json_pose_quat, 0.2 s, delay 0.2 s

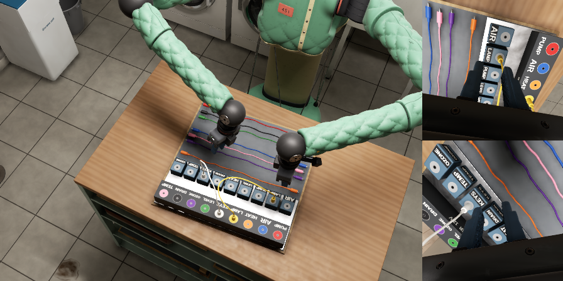R 782 -94 149, 16 -18 -97, -87 44 -22, 27. L 839 173 205, 0 7 -100, 100 1 0, 27. Base. Camera 1513 183 1541, -47 -19 -86, -37 93 -1
{"right": {"position": [0.782, -0.094, 0.149], "rotation": [0.022, -0.517, 0.848, -0.118], "gripper": 0.027}, "left": {"position": [0.839, 0.173, 0.205], "rotation": [0.025, -0.705, -0.708, -0.027], "gripper": 0.027}, "base": [0.000, 0.000, 0.000]}

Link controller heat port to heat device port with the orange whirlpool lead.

{"right": {"position": [0.780, -0.150, 0.136], "rotation": [-0.086, -0.593, 0.783, -0.168]}, "left": {"position": [0.804, 0.181, 0.169], "rotation": [0.115, -0.696, -0.700, -0.113]}}
